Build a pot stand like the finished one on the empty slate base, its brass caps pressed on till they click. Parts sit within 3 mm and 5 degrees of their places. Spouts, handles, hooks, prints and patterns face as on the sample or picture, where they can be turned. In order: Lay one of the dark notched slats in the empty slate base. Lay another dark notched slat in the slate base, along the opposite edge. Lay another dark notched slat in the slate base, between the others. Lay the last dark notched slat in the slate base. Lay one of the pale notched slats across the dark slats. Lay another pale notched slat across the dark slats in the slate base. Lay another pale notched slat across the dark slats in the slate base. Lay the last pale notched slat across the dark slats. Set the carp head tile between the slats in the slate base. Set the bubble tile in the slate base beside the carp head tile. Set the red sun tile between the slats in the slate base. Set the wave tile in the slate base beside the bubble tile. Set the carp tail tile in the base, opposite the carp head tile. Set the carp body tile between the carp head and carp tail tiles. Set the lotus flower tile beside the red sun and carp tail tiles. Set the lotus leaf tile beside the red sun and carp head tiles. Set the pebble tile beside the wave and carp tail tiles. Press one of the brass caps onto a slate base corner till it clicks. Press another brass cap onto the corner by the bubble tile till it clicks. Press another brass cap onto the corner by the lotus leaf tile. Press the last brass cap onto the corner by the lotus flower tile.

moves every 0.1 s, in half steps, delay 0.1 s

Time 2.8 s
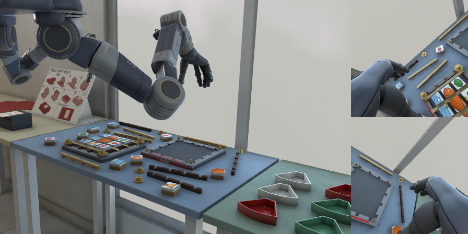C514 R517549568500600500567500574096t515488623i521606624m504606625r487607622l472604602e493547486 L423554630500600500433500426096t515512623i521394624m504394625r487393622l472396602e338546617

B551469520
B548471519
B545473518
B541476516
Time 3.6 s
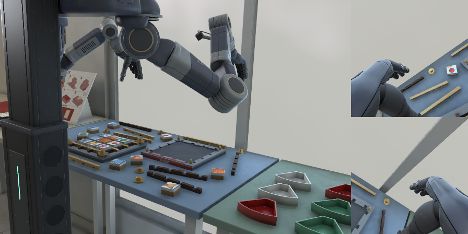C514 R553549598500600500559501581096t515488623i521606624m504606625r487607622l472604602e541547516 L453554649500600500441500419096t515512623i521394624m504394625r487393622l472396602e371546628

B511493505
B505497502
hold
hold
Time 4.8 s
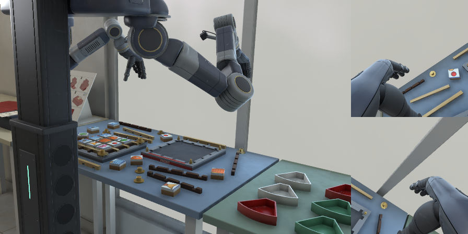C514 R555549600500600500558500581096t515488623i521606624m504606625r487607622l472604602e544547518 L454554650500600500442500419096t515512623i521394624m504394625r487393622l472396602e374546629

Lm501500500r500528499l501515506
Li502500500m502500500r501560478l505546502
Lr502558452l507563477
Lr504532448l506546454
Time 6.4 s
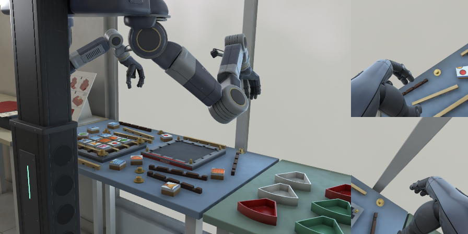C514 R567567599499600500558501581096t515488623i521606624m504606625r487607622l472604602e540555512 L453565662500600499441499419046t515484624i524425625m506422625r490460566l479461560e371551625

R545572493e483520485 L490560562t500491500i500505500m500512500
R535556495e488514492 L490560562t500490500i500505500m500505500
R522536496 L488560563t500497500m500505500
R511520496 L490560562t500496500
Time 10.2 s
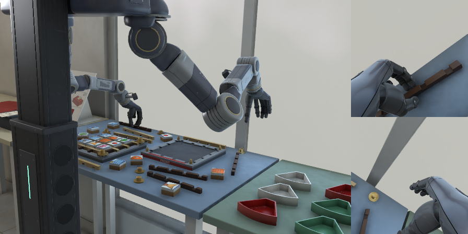C514 R577584597500600500558500581096t515488623i521606624m504606625r487607622l472604602e536560508 L447622705499600500439499421018t515470624i524437626m506437626r490460566l479461560e384557624

Lt500495500i500506500m500506500
Lt500496500i500506500m500506500
Lt500499499i500502499m500501499
Lt500494498i499502498m500502498r500499499l500500499
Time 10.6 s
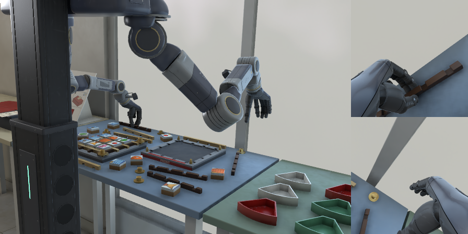C514 R577584597500600500558500581096t515488623i521606624m504606625r487607622l472604602e536560508 L447622705500600500439499421009t515467625i524443626m506443626r490460566l479461560e384557624

Lt501489496i499503498m500503497r501500497l500500497
Lt501490497l501500497
L499492496i499504499r500500497
L499482496t501492498r500500497l501499497
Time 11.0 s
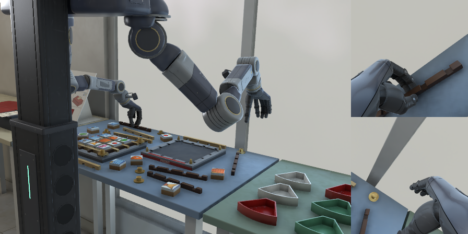C514 R577584598500600500558500581096t515488623i521606624m504606625r487607622l472604602e536560508 L447622705499600499439499421008t515465624i524442625m506442625r490460563l479461557e384557624

L500468496r500500497
L505450491m500504499r500500497l500500498e486488508
L519442477r500500497l500500498e484490504
L538446455499500498500e491498499
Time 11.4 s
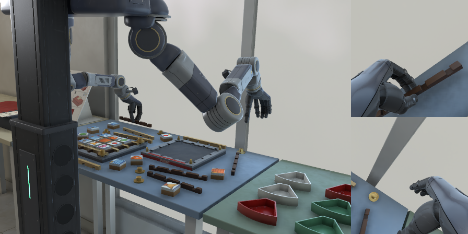C514 R577584597500600500558500581096t515488623i521606624m504606625r487607622l472604602e536560508 L448614704500600500439500420008t515465624i524442625m506442625r490460560l479461554e381556624

L558458434e502508493
R499498498 L570476421500498500500r500499498l500499498e513514490
L578488413e524518490
L580496413e531518492
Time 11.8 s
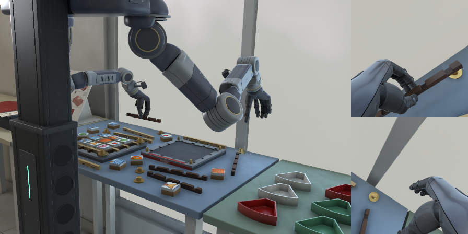C514 R577583598500600500558500581096t515488623i521606624m504606625r487607622l472604602e536560508 L464606686500600500440500420008t515465624i524442625m506442625r491460557l479460552e382559622

L580498413r499498499l500499499e538514494
L578498413498500501500e543510496
L578498413496500501500e552506501
L578500413494500502500e560500504
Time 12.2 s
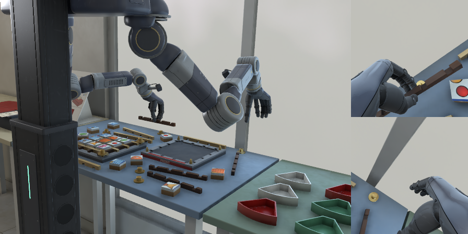C514 R577583598500600500558500581096t515488623i521606624m504606625r487607622l472604602e536560508 L479606670500600499440499420008t515465624i524442625m506442625r490458556l478459551e388561621

L578498415493498505500e567492506
L578498415491498506500e576488507
L578500415491500506500e581484503
L578498415491500506500e585480499
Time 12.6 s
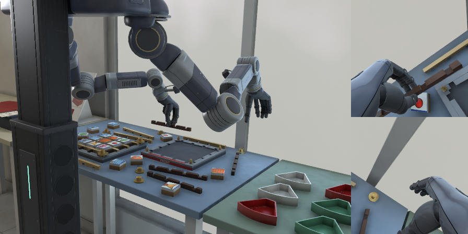C514 R577584597500600500558500581096t515488623i521606624m504606625r487607622l472604602e536560508 L499606648495600493441492420008t515465624i524442625m506442625r490458556l478459551e407560622

L578498415490500506500e590478493
L577500416490500506500e590478484
L572506422491500506500e586478477
L563512430493500505500e575480473
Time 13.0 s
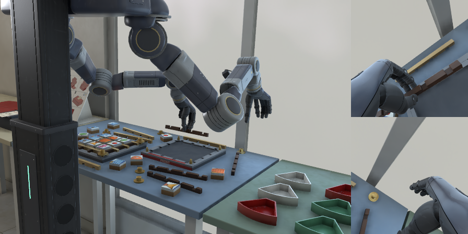C514 R577584597500600500558500581096t515488623i521606624m504606625r487607622l472604602e536560508 L515606631491599486442484420008t515465624i524442625m506442625r490458556l478459551e422556620

L543516451e554486474
L520520475498500501500
L505518491
hold
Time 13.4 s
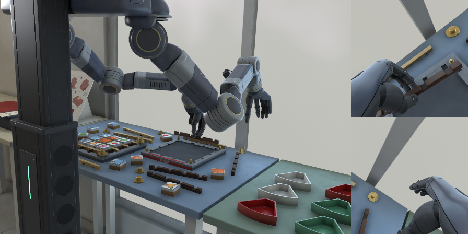C514 R578583597500600500558500581096t515488623i521606624m504606625r487607622l472604602e536560508 L523610622488598484442480421008t515465624i524442625m506442625r490458556l478459551e434553614

hold
L497498499
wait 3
L496498501
hold
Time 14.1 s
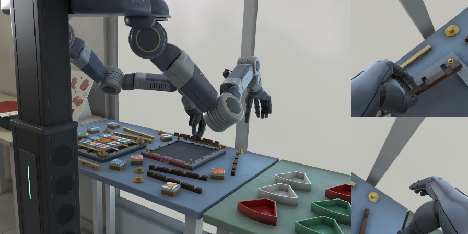C514 R577584597500600500558500581096t515488623i521606624m504606625r487607622l472604602e536560508 L523611622489598484442480421008t515465624i524442625m506442625r490458556l478459551e434553614

hold
hold
L496504500
L496512500501500502500
L496520500503502501500
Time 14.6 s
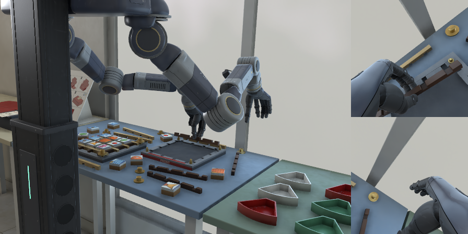C514 R577584597500600500558500581096t515488623i521606624m504606625r487607622l472604602e536560508 L523612622489598484442480421008t515465624i524442625m506442625r490458556l478459551e434554614

L496520500
L496516500
L497510497
L499506496
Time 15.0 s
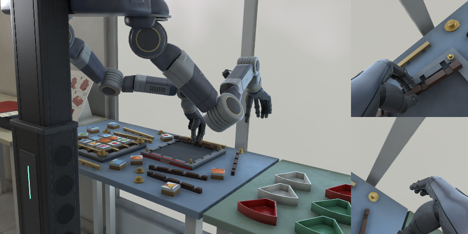C514 R577584597500600500558500581096t515488623i521606624m504606625r487607622l472604602e536560508 L523616622488598485442481421008t515465624i524442625m506442625r490458556l478459551e434555613

L499504498499500498500
L498502501497500497500
L497502503497498497500
L498502505500498496500
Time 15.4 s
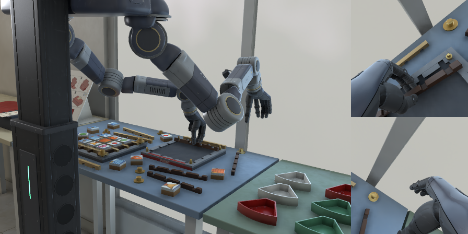C514 R577584597500600500558500581096t515488623i521606624m504606625r487607622l472604602e536560508 L523617622489598484441480421008t515465624i524442625m506442625r490458556l478459551e434555612

L500500504505500496500
L498500501513500490500
L494500496520500486500
L491500493520500486500
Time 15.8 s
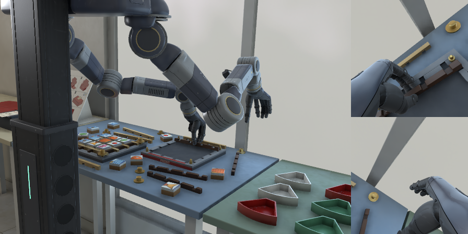C514 R577584597500600500558500581096t515488623i521606624m504606625r487607622l472604602e536560508 L524618623493599488441486420008t515465624i524442625m506442625r490458556l478459551e432557612

L493500492516500487500
hold
L497500499
L497500499502500499500
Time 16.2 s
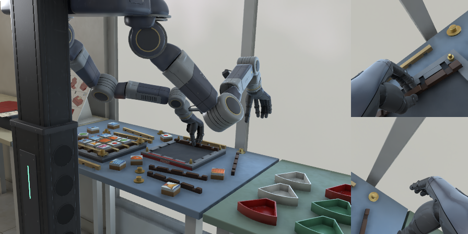C514 R577583597500600500558500581096t515488623i521606624m504606625r487607622l472604602e536560508 L523618622502600499441501419008t515465624i524442625m506442625r490458556l478459551e427561612

hold
hold
R502498495502494499500 Lt500494498i500503499m500503498r500499500
R511498489502486499500 Lt500498500i500501500m500501500
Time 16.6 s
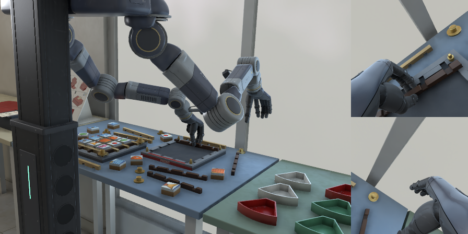C514 R577584597500600500558500581096t515488623i521606624m504606625r487607622l472604602e536560508 L523618622502600500441502419008t515465624i524442625m506442625r490458556l478459551e427561611

R524498480500472500500 L497498499t500501500i500499500m500499500r500501500
R535498473499460498500 L497496499t500502500i500498500m500498500r500501500
R544498465499452498500 L497488499t500503500i500497500m500497500
R546498465500448500500 L497478499t500503500i500496500m500496500e504490509
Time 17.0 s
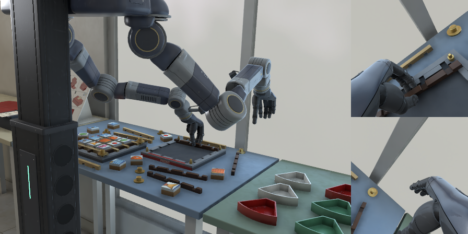C514 R583584593500600500541500591096t515488623i521606624m504606625r487607622l472604602e538558505 L523618622502600500441501419011t515467624i524440626m506441626r490458556l478459551e427561611

R535496473502460499500 L497464497498502501500r500501502l500501501
R519498484502474499500 L494456491499508503500r500503503l500501503
R508498493 L490460474501526502500r500501506l501502506
R499496498499496498500 L487468456500544500500
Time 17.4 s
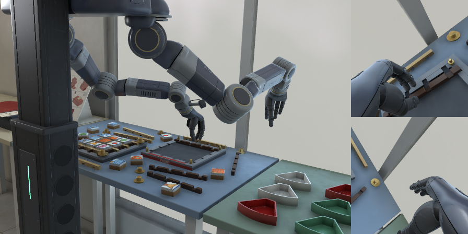C514 R592584587500600501510499599096t515488623i521606624m504606625r487607622l472604602e542552505 L523610620501600500436501423018t515469624i524437626m506437626r490460559l478460553e426559615

L483482440500558500500r500500503e466502518
L482492432501566502500r500500502l500500502e467498520
R497500499 L481496430501570502500r500500502l500500502e471496518
R497500499 L480498428498570501500r500500502e477492518
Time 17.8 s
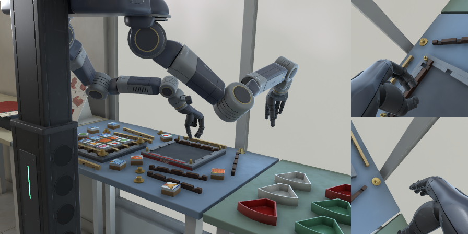C514 R592583587501600501510499600096t515488623i521606624m504606625r487607622l472604602e542552505 L519607607500600500409500459018t515470624i524437626m506437626r490460563l479461557e418559618

L480498428498570501500r500500502l500500502e486488519
L481498430500570500500e497482519
L481498430500570500500
L482498427498572501500
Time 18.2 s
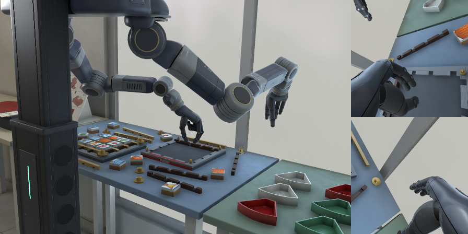C514 R592584587500600500510499600096t515488623i521606624m504606625r487607622l472604602e542552505 L516607593500600500400500505018t515470624i524437626m506437626r490460565l478461559e416557621

L483498429497572499500
L481498430497570499500
L481498430500570500500
L480498428500570500500
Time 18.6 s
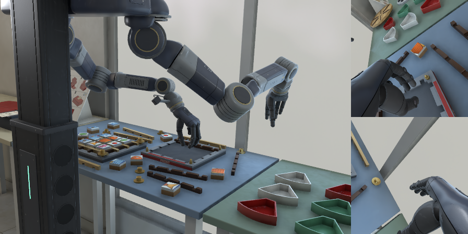C514 R592584587501600500510499600096t515488623i521606624m504606625r487607622l472604602e542552505 L512607575500600500422500562018t515470624i524437626m506437626r490460566l478461560e422552622

L480498428500570500500e551488482
L480498428499572498500e557486475
L480500428499572498500e560486468
L481500430500570500500
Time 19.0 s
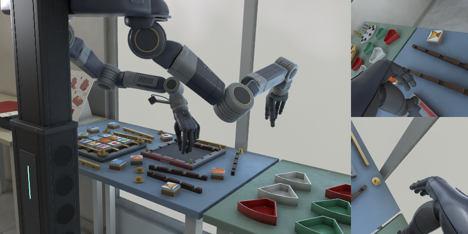C514 R592583587501600500510499600096t515488623i521606624m504606625r487607622l472604602e542552505 L508607559500600500466500594018t515470624i524437626m506437626r490460566l478461560e434550617

L481498430500570500500
L480498428500570500500
L481500430500570500500
L482504432498568501500e564478428
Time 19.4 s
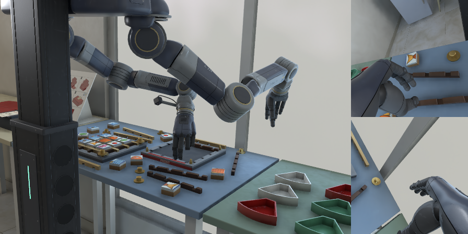C514 R592584587501600500510500600096t515488623i521606624m504606625r487607622l472604602e542552505 L504607544499600500519500598018t515470624i524437626m506437626r490460566l478461560e449546604

L483510440497560499500e554480429
L485518450499548498500
L490522469500528500500
L494522490500512500500
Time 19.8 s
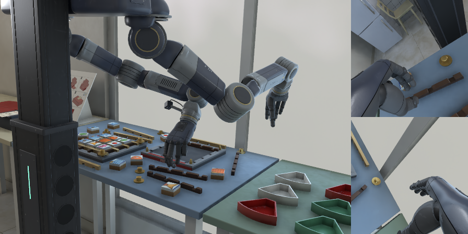C514 R592584587501600500510499600096t515488623i521606624m504606625r487607622l472604602e542552505 L501610531499600499558501582018t515470624i524437626m506437626r490460566l478461560e458544591

L496514500
hold
L497498499
hold
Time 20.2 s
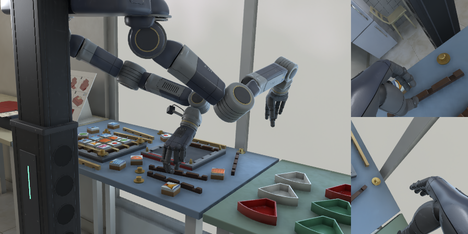C514 R592584587501600500510500600096t515488623i521606624m504606625r487607622l472604602e542552505 L501612531499600499560501580018t515470624i524437626m506437626r490460566l478461560e458544589

hold
hold
R496498500
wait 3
L499508498
L499516498501502497500
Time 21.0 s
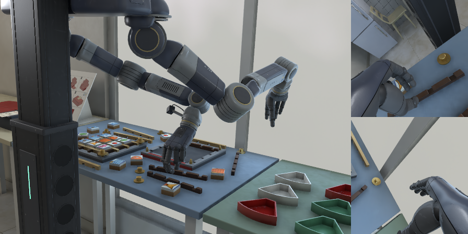C514 R592584587501600500510499600096t515488623i521606624m504606625r487607622l472604602e542552505 L501612531499600499560501580018t515470624i524437626m506437626r490460566l478461560e458545589

L497522499
L498526501
L497528499
L497526499
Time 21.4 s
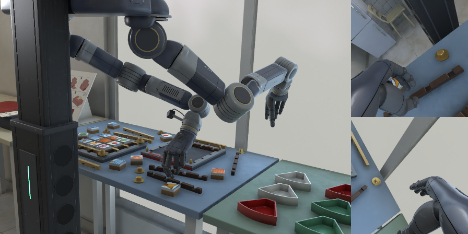C514 R592584587501600500510499600096t515488623i521606624m504606625r487607622l472604602e542552505 L501617530500600500560500580018t515470624i524437626m506437626r490460566l478461560e458546587

L498518501
L496512501
L496506500
hold
